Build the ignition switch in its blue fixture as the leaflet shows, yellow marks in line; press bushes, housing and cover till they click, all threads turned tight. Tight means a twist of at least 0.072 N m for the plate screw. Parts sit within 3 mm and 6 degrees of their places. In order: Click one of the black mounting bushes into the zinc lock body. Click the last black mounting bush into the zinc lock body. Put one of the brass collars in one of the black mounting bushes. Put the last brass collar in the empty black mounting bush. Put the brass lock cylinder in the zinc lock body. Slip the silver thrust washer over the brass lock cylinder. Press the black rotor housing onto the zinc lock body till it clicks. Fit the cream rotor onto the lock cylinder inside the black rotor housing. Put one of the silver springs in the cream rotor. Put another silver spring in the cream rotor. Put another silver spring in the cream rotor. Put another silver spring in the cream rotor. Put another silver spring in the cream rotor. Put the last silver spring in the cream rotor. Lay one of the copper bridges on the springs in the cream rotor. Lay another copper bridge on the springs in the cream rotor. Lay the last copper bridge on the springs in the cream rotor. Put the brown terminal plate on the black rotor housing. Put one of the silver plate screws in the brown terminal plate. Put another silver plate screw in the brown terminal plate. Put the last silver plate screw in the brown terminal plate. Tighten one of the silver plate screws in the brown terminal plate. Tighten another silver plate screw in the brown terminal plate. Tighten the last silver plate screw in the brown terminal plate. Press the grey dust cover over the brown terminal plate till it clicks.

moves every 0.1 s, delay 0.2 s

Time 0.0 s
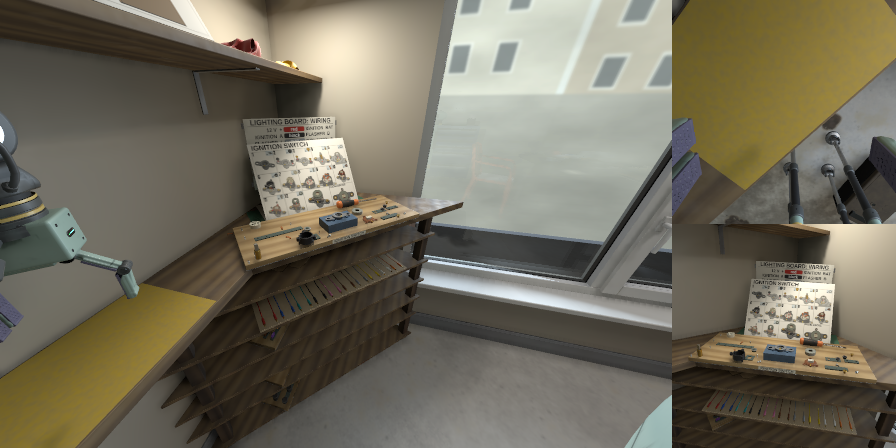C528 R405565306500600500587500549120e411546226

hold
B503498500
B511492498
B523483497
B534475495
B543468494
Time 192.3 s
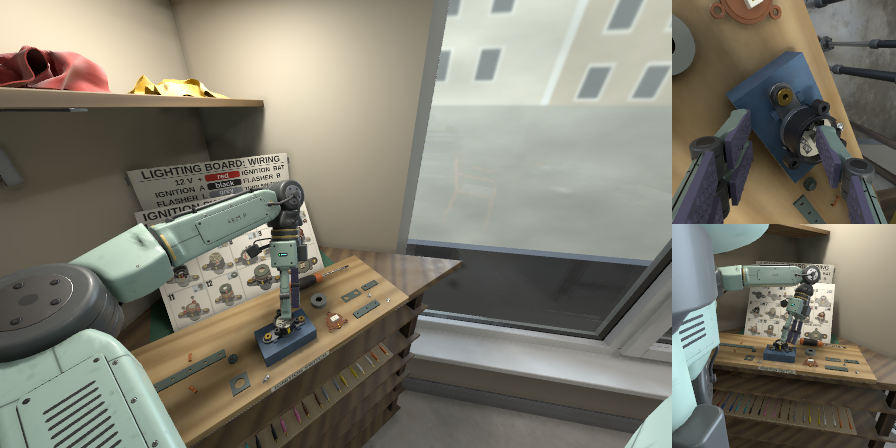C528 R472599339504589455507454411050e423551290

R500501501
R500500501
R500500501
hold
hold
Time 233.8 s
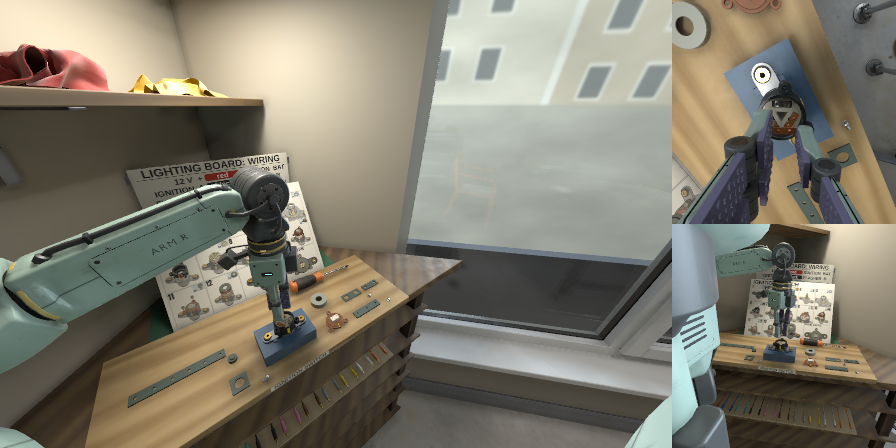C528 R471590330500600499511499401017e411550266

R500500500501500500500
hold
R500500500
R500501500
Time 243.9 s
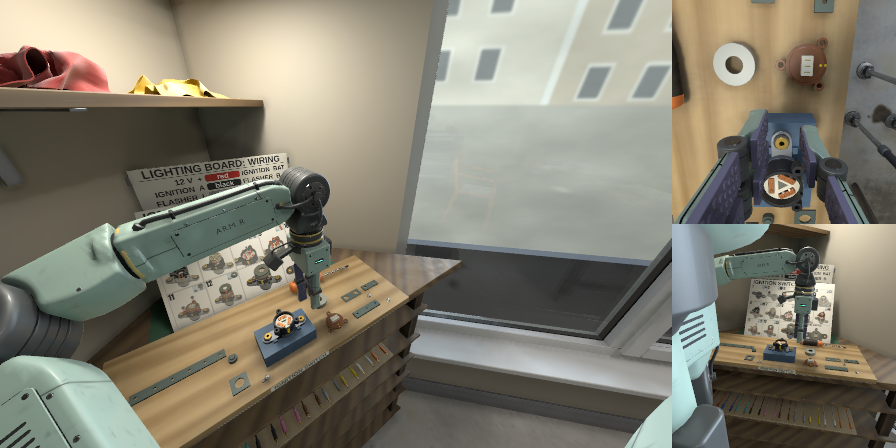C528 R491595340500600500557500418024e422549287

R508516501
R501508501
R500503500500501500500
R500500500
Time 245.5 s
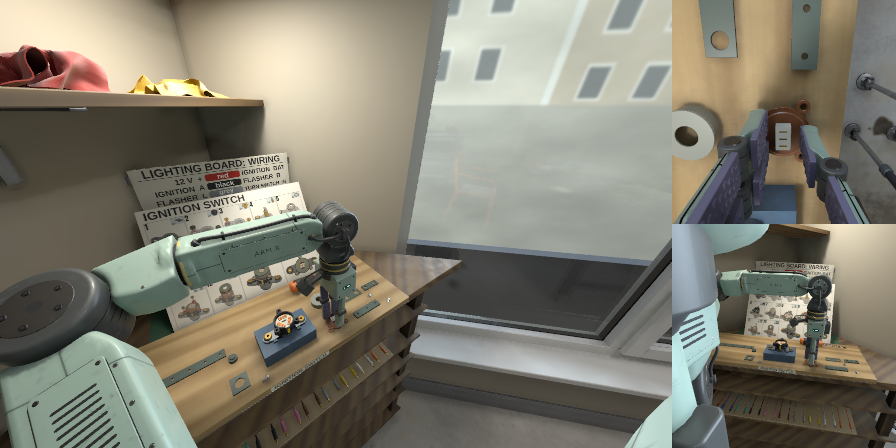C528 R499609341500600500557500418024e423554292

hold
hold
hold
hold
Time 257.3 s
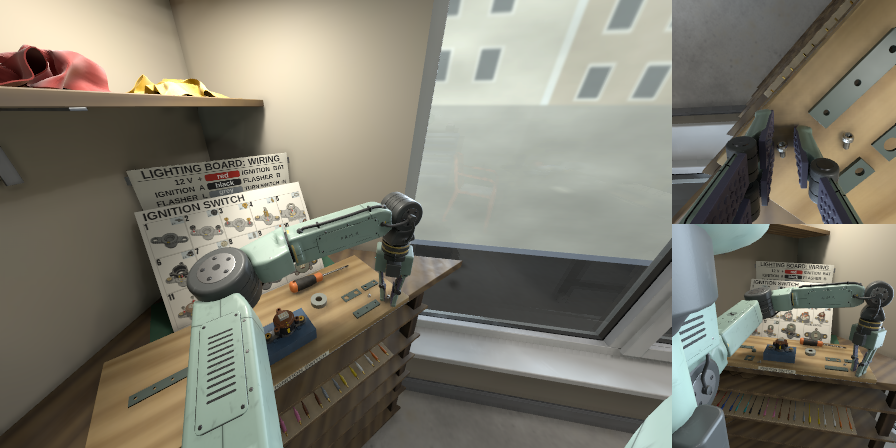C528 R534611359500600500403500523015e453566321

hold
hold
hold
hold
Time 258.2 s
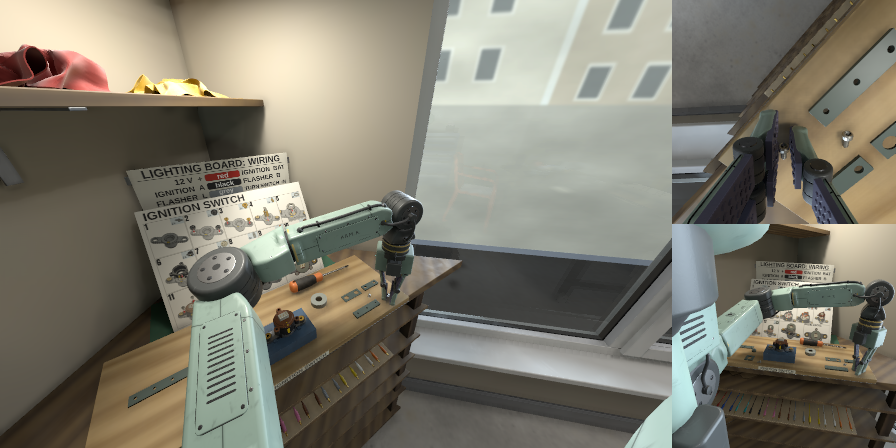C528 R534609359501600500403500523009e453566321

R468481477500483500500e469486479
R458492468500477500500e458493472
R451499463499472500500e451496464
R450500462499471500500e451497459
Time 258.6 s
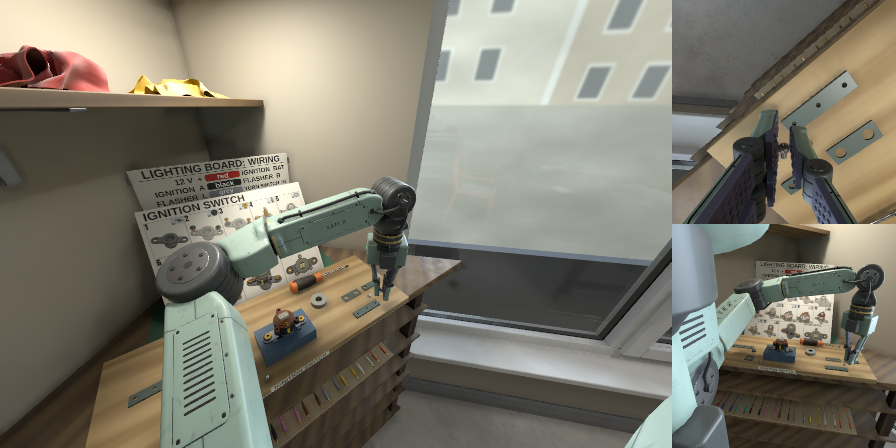C528 R525600352500600501400500506009e447560317

R449501462499471501500e454497455
R449501461499471501500e456498451
R455501466499475500500e463499452
R463502472499479500500e472500458
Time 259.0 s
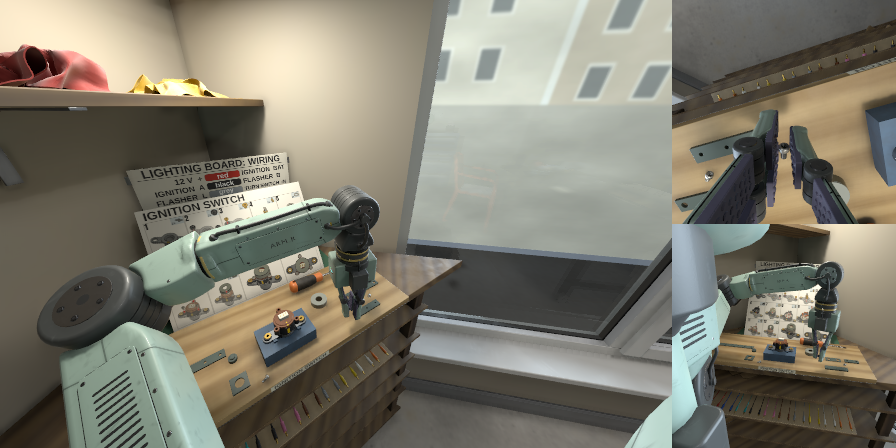C528 R505600336500600501406500465009e427559300

R476509482498486500500
R489515492
R498517499
R499514500
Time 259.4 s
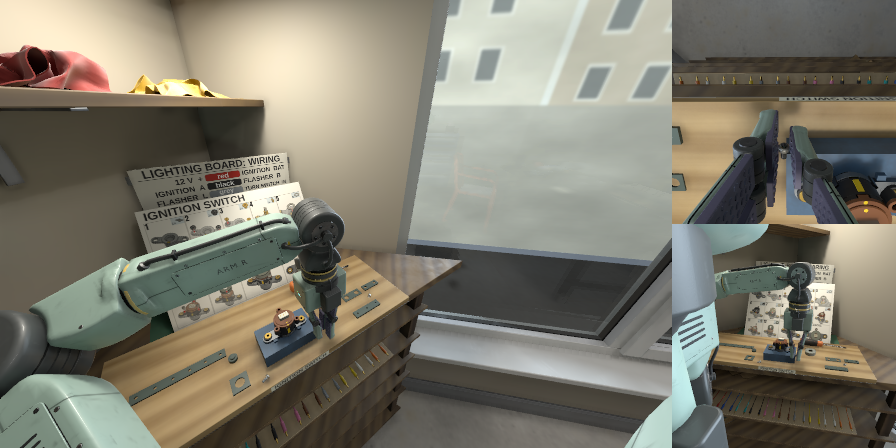C528 R492602326501600500418501443009e415559283

R499509500
R499504502500499500500
R499499502
R499496502
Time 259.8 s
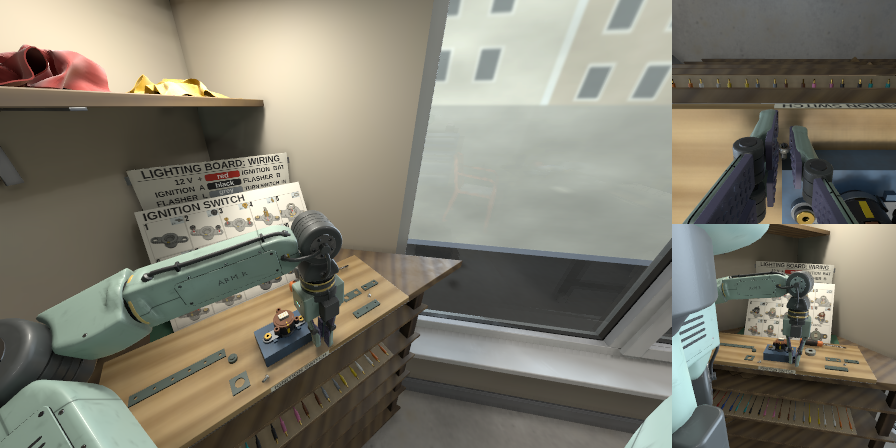C528 R491608326500600500418500443009e414563283

R498494502
R498494502500500501497
R499494502500500501507
R499494502
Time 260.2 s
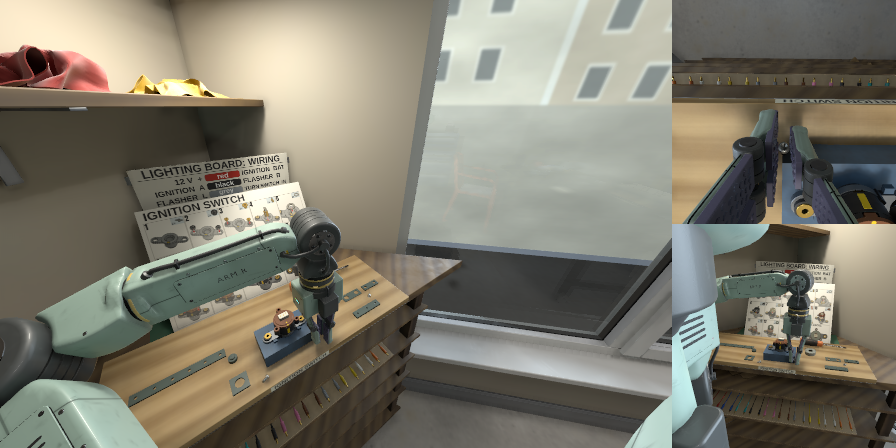C528 R491606327500600500418500442009e414562283

R498495503e500496498
R497496503e499496497
R497497504
R498497504
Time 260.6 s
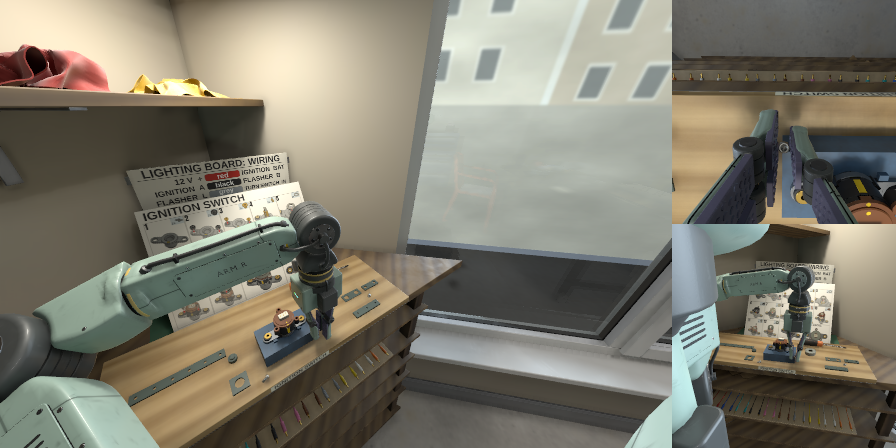C528 R490604328500600500418500442009e414561283

R498499503
R499499502501500500500
R499500501
hold
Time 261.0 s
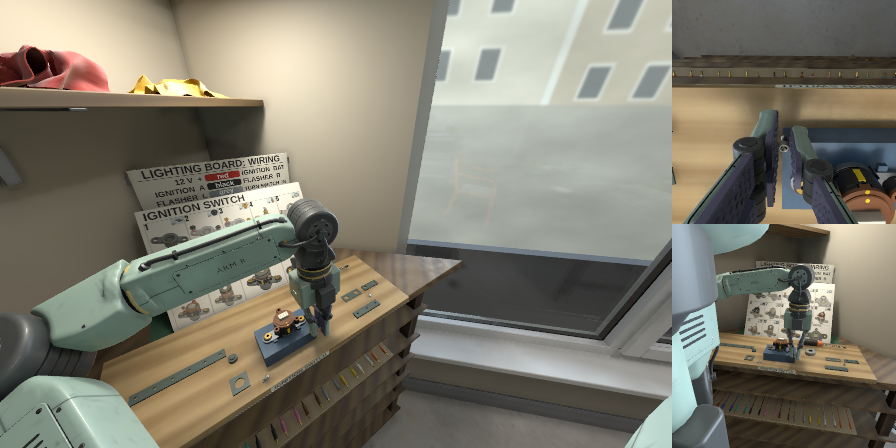C528 R489603329500600499418499442009e414560283

R501499499
R502497497
R502489497
R501481498
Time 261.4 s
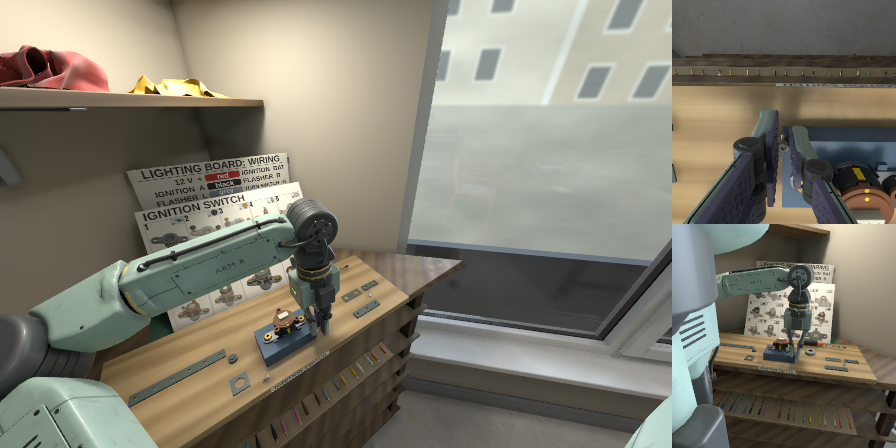C528 R489603329500600500418500442008e414560282

R500472500e504486499
R499468500499502500500e505483498
R494472498500508500500e502490496
R487480496500516500500e496494488
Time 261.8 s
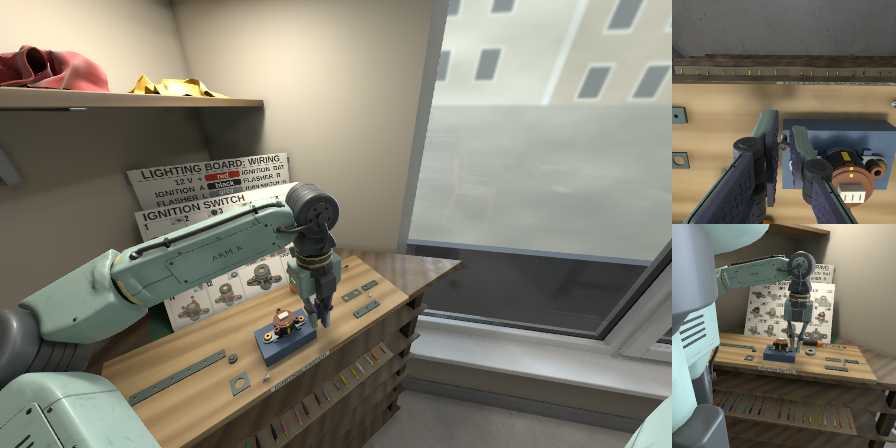C528 R490594329500600500418500443008e415557282

R476490493500527500500e490496477
R468496491500536500500e486498468
R465500490500540500500e485500464
R466501490500540500500e488498463
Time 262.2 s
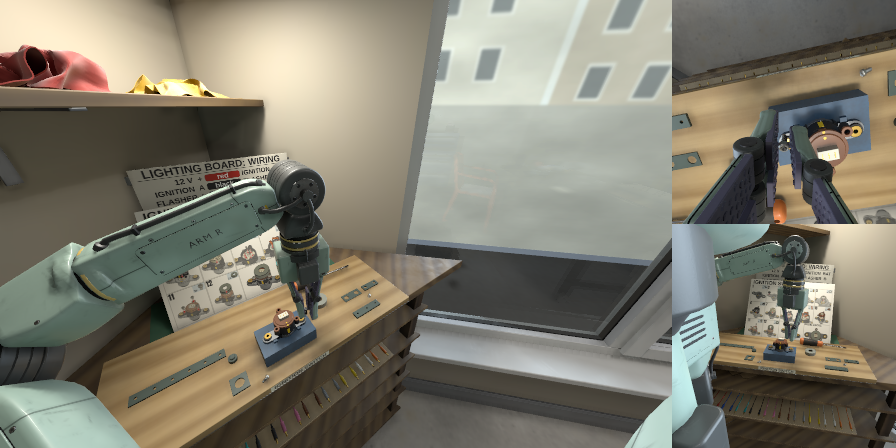C528 R483587327500600500405500467008e414553277

R474505492499531501500e491503475
R481509494500522501500e492511485
R491511498500511500500e495508492
R497511499500505500500e498501494
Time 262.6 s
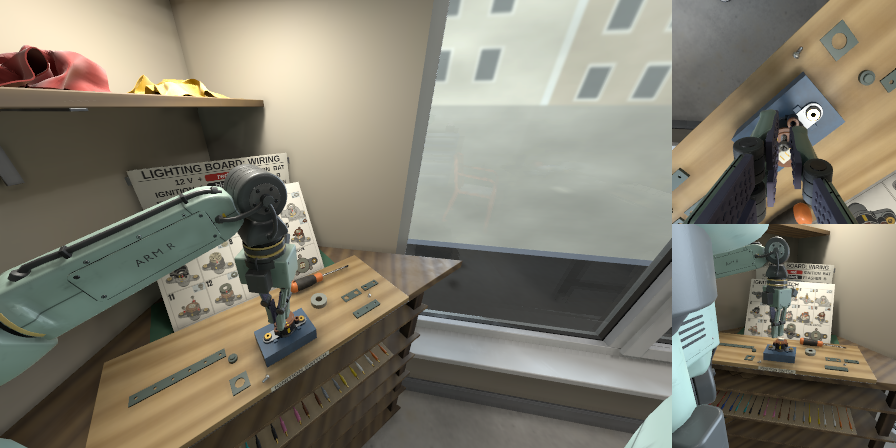C528 R471588323500600500401500516008e409554264

R500506500e501496497
hold
R500500500
hold
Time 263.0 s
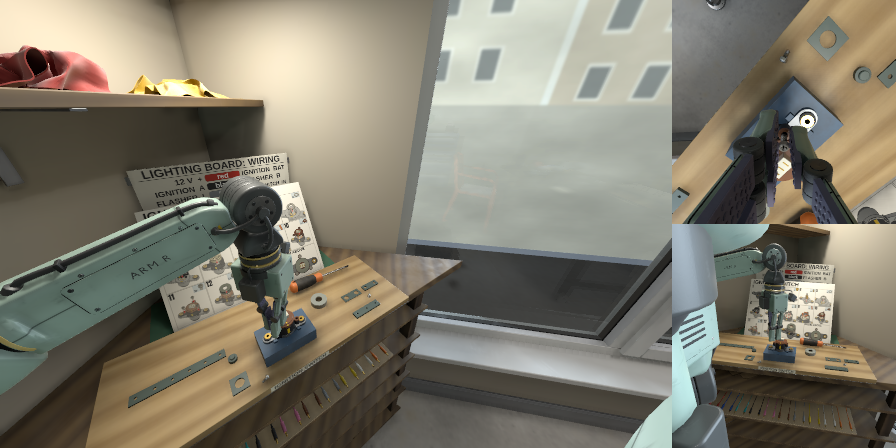C528 R469591322500600500403500523008e408556261

R500501500501500500500
R499502499506500499500
R499503497511500497500
R499503497511500497500
hold
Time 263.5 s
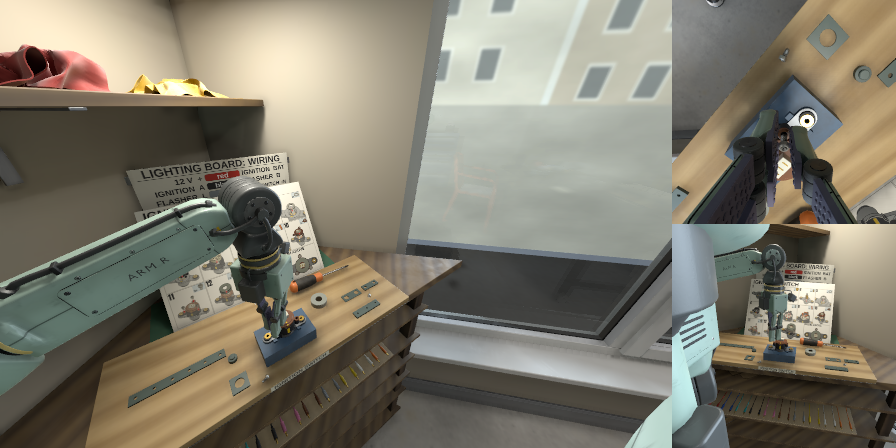C528 R469592322500600503403500523008e407556260

R500502500
R500504500
R500505500
R500504500
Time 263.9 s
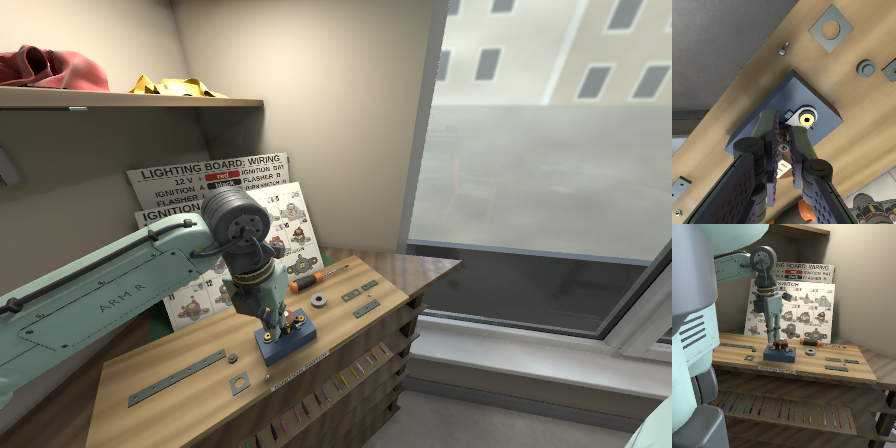C528 R469593322503599513403500523008e405561255

R500500500
hold
hold
hold
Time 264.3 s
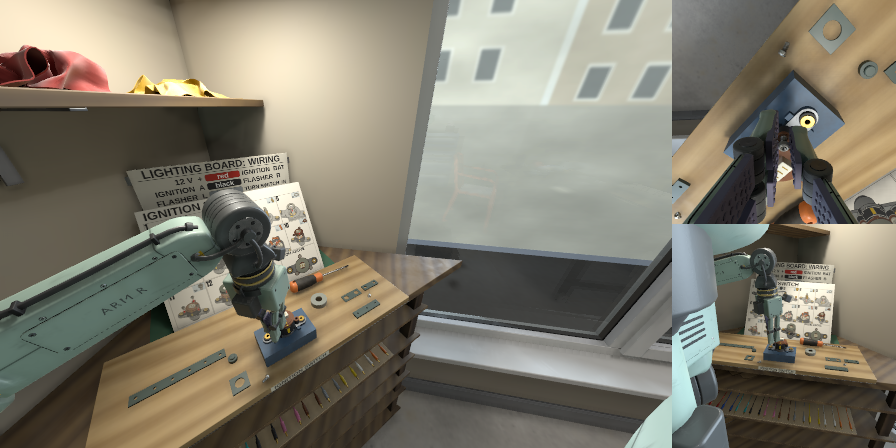C528 R469593322503599513403500523008e405561255

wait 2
R500499499495500501500
R500497499490500502500
R500496499490500503500
R500497499493500502500
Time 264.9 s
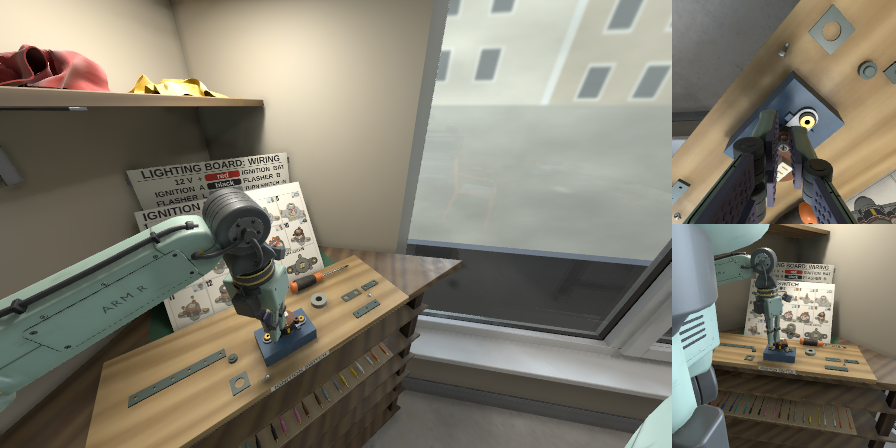C528 R469593321503599511403500523009e405561256

R500498499
R500499500
hold
hold
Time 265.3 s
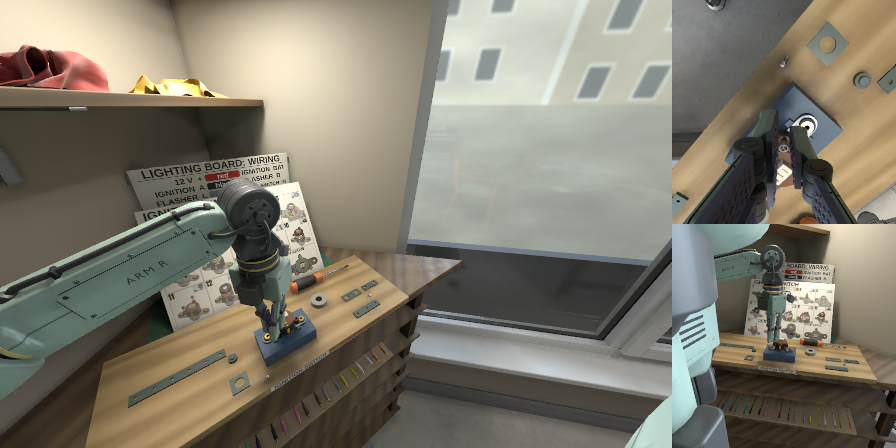C528 R469592321500600500403500523008e407557261

hold
R500500500504500499500
R500501500512500497500
R500502500514499497500
R500502500509499498500e496508486
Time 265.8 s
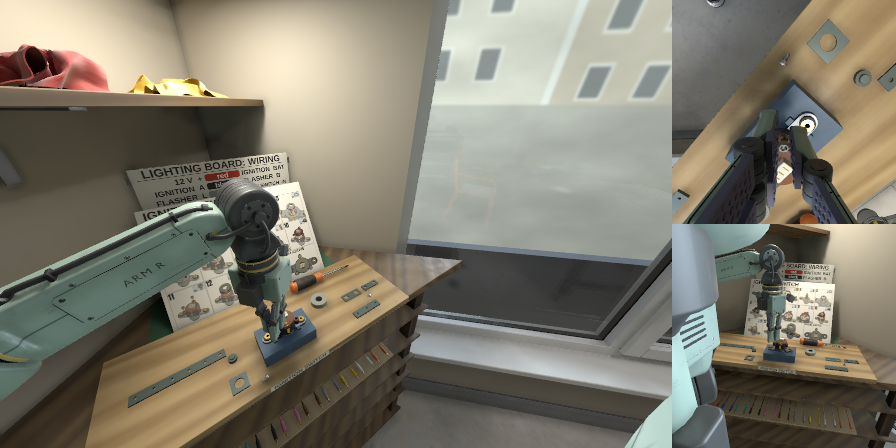C528 R469592321502600507403500523008e406559258

R500502501
R500504500
R500504500
R500503500
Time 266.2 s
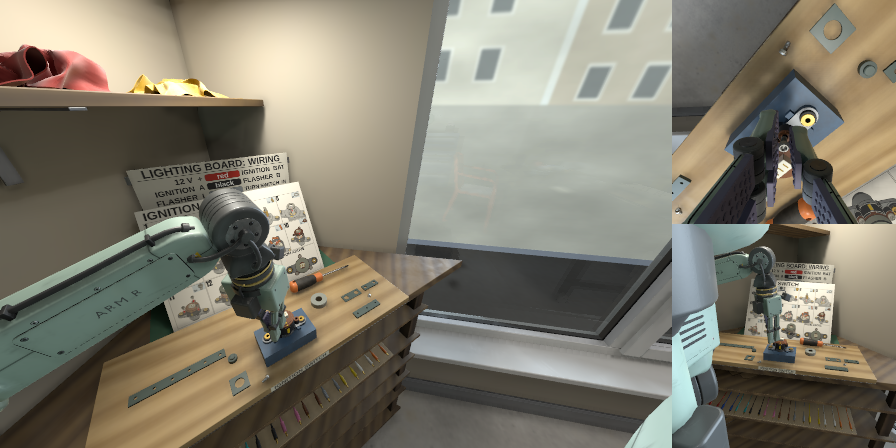C528 R469593321503599515402500522008e404562254

R500502500
hold
hold
hold
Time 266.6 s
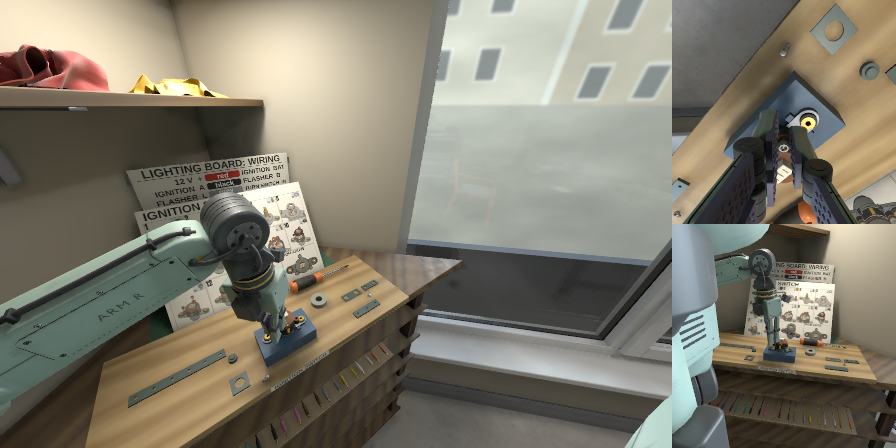C528 R469594321503599515402500522008e404562254

R500500500500501500510
R500500500500501500506
R500500500500500500500
hold
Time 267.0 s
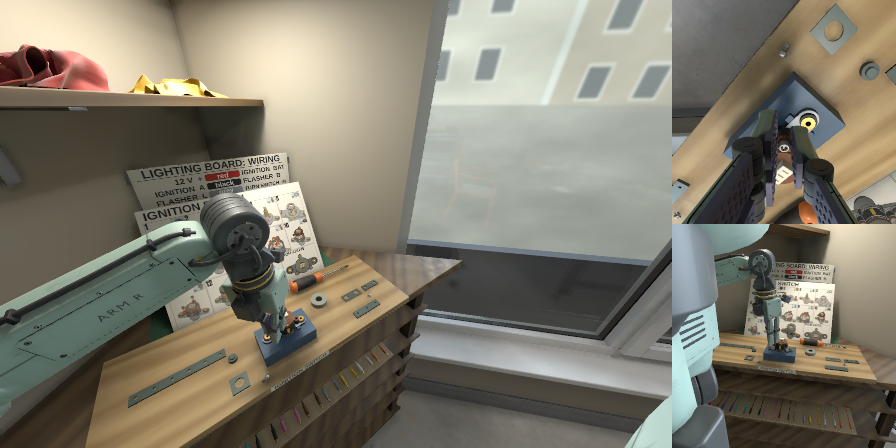C528 R469594321503599515403500523012e404563254

R500499500
R500497500
R500494500
R500494500
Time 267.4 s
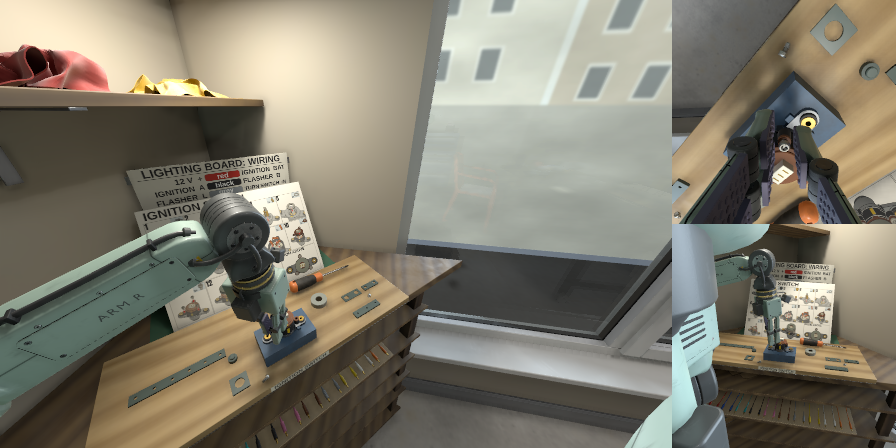C528 R469594321503599515403500522015e404563254

R500494500
hold
R500498500
hold
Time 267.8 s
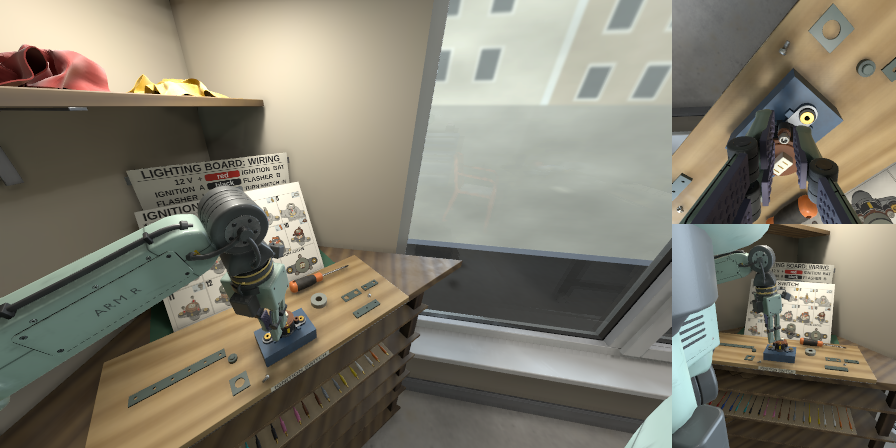C528 R469591321503599515403500522015e404562254

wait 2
R500496500
R500492499500499500500e501494498
R500493497499494500500e502489495
R499496494498486500516e503485492
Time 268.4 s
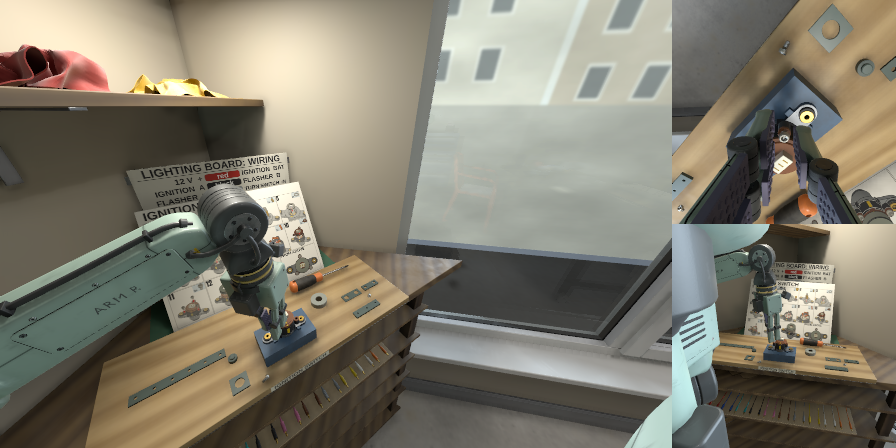C528 R469591321503599514403500522015e405561254

R498498488496473500500e505479486
R497500483495463500500e507474480
R498502480495458499500e509473477
R498506479495457498500e509475475
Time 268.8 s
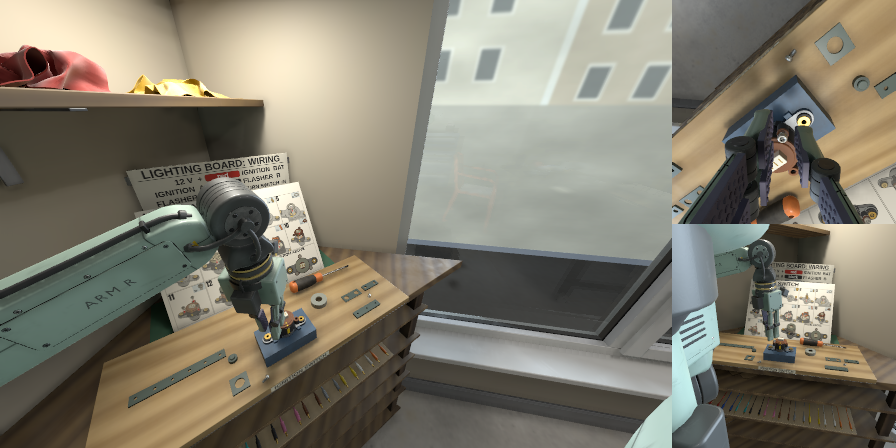C528 R468589319501599512400500503020e406555251

R498515479495457497500e502493482
R498525481495459497500e498504485
R498531485496468497500
R499532490497479498500
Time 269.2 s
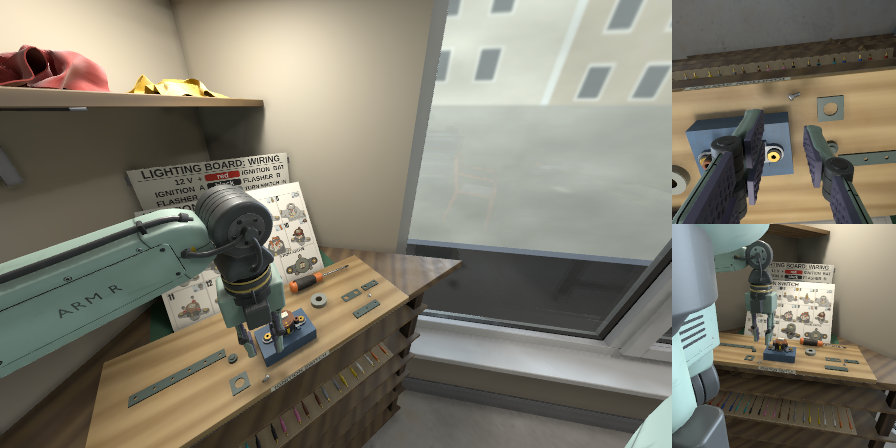C528 R467592310498600504416500446031e409547242

R500526495499490499500
R500519499
R500510500e499502499
Re500499499
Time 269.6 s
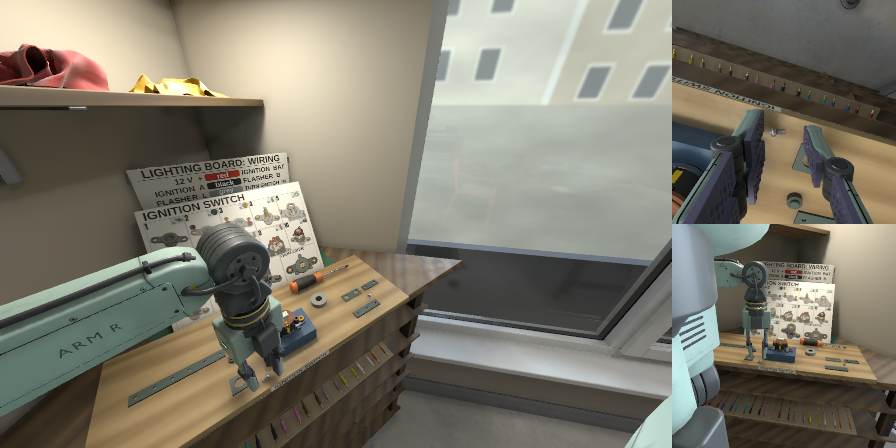C528 R467604306500600500439500421031e408550238

hold
hold
hold
R501504500500500501500e499503505
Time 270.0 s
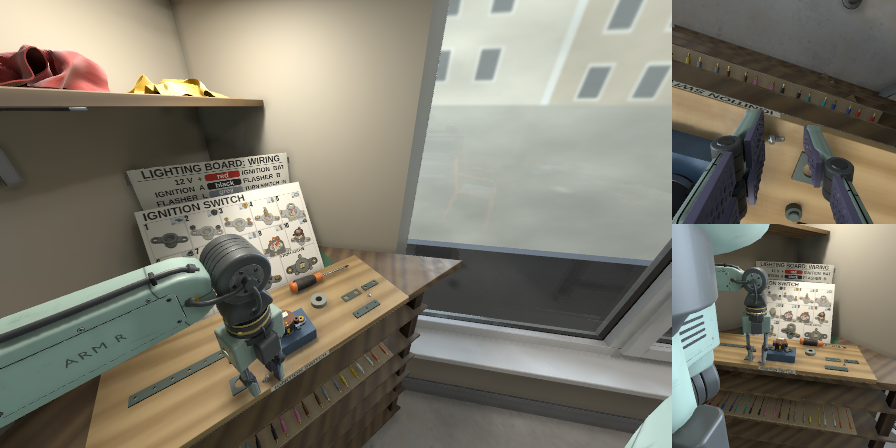C528 R467606306500600500439500421031e407550238

R502508500499500502500e497506509
R501510500
R500509500
R500506500
R500504499
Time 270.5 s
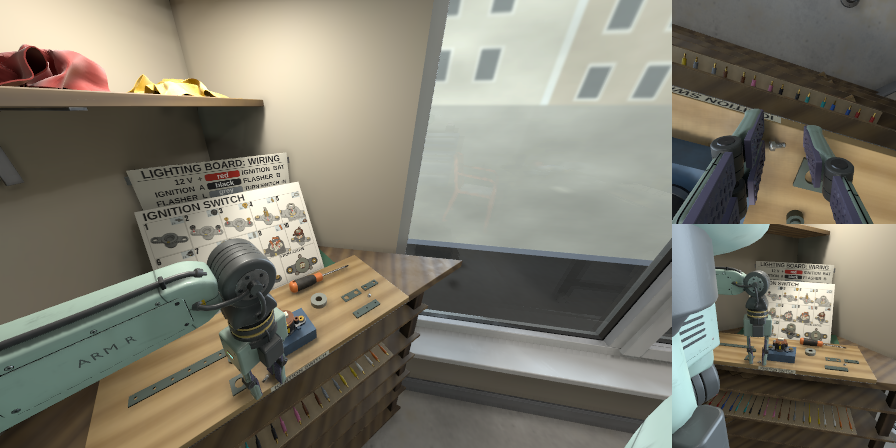C528 R468609306498600499439498421031e407552241

R498502498500502500500
R495500495500505500500
R494499494500509500500
R493500494500511500500
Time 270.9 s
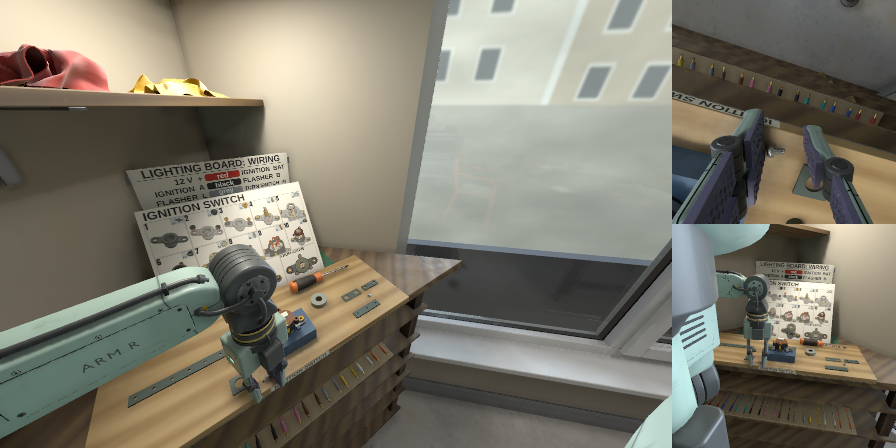C528 R467611305498600499438498421031e406553240

R493500495500512500500
R493500495500512500500
R493500495500512500500e498508492
R494501495500511500500
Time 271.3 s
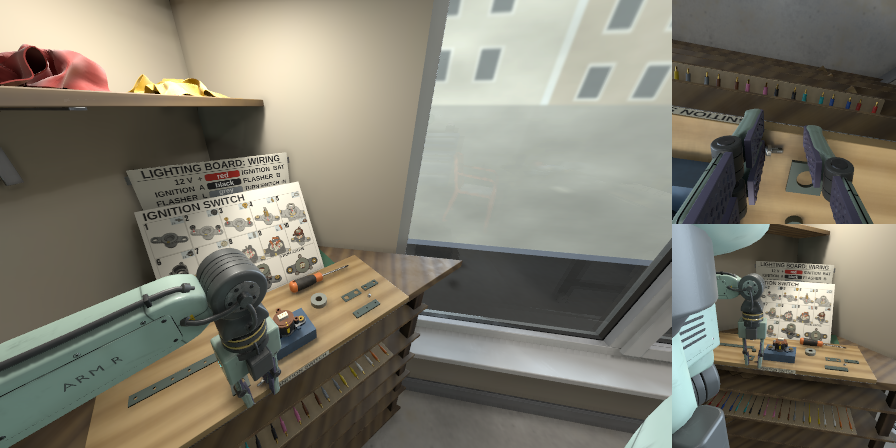C528 R464611303498600499428498431031e405558237

R496500498500507500500
R500500500
R502498501
R502497501
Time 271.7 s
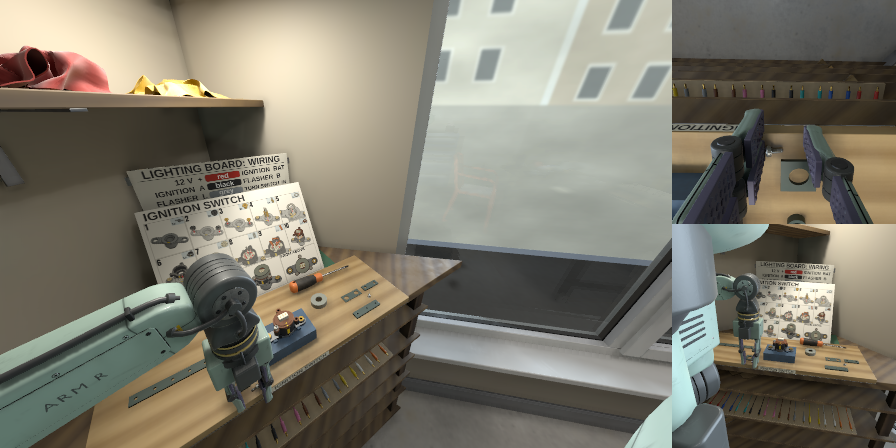C528 R462611301498600500418499442031e404562234

R500493501
R500490500
R500489500
R500490500
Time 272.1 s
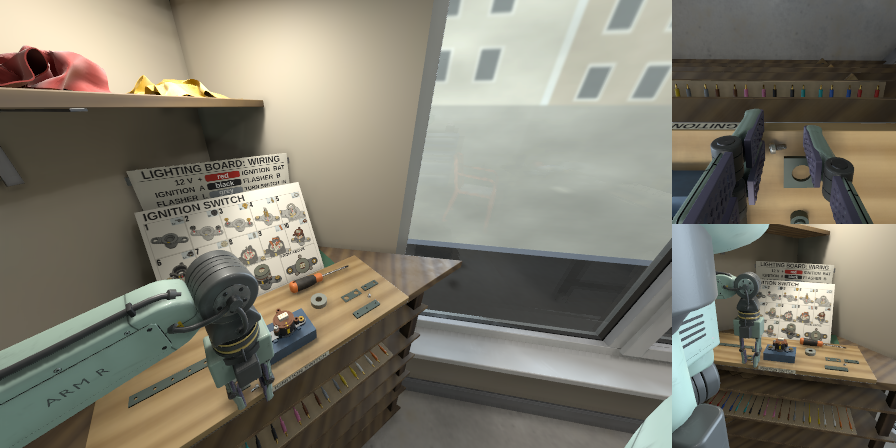C528 R463610302498600500418499443031e404561235

R500493500
hold
hold
hold
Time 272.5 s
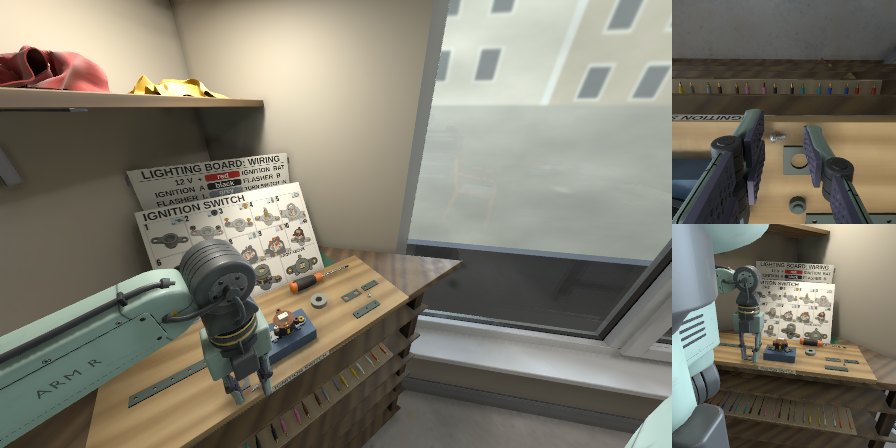C528 R463606302498600500418499442031e404559235

R501499504
R503499508500499499500
R503502508e500498506
R502505505500500499500e500500503
R501504502500500499500e500501501
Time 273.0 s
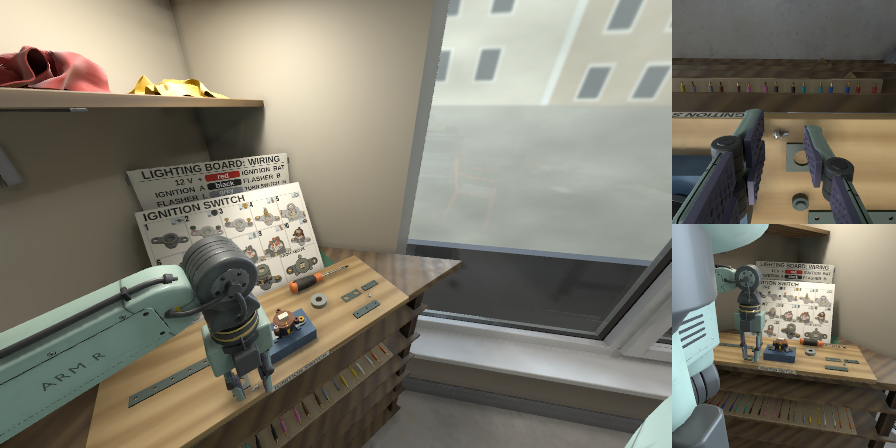C528 R463605303499600500419499442031e404559237

hold
hold
hold
R499504501
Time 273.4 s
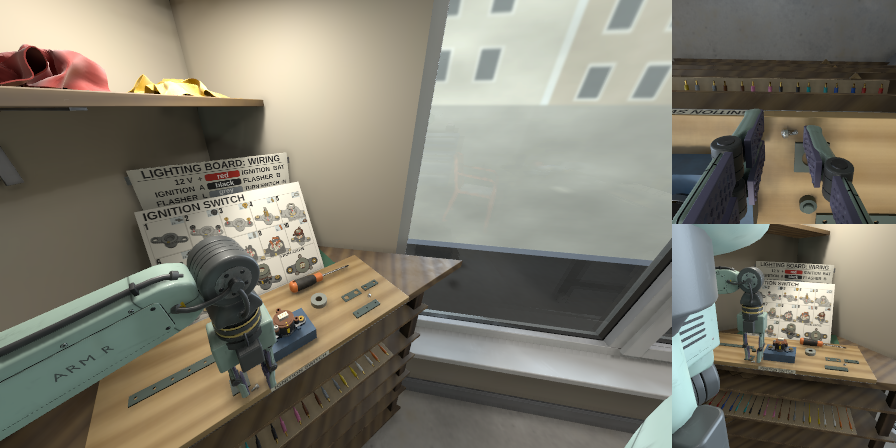C528 R464606304500600500419500442031e404559238

R499508501501500499500
R499510501
R500509500
R500506500
R500504501
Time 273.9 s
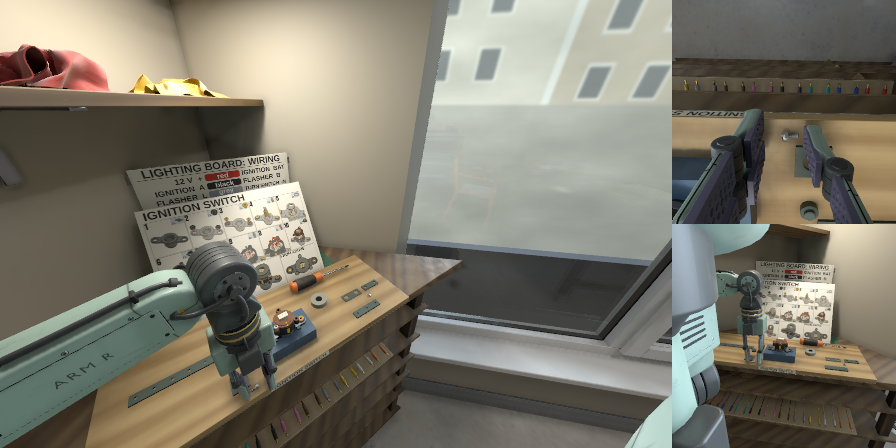C528 R463609305501600501419501442031e404561237

R502502502
R505500503
R506500504
R506500504
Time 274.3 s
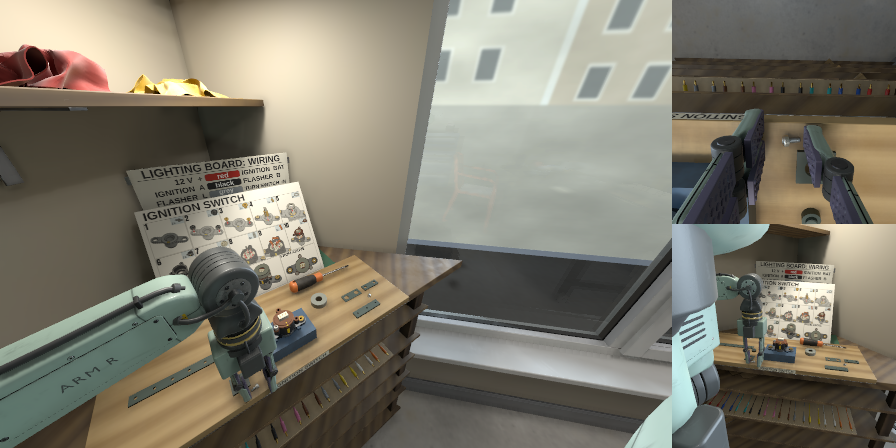C528 R464611305501600501419501442031e404562238

R505501504e501496506
R504501503e501496503
hold
R500501500
